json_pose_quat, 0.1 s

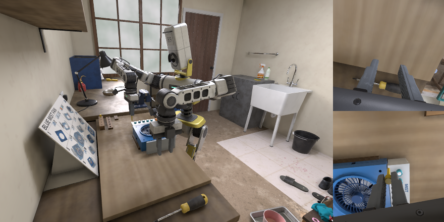R 397 -125 159, 0 -1 -100, -39 -92 1, 11. L 567 241 151, 0 0 -100, -86 50 0, 37. Base. Camera 990 535 514, -77 -53 -36, -58 82 3
{"right": {"position": [0.397, -0.125, 0.159], "rotation": [0.003, 0.980, -0.197, 0.000], "gripper": 0.011}, "left": {"position": [0.567, 0.241, 0.151], "rotation": [0.002, -0.498, 0.867, -0.001], "gripper": 0.037}, "base": [0.000, 0.000, 0.000]}

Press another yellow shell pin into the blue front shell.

{"right": {"position": [0.394, -0.099, 0.156], "rotation": [0.000, 0.980, -0.197, 0.000], "gripper": 0.000}}
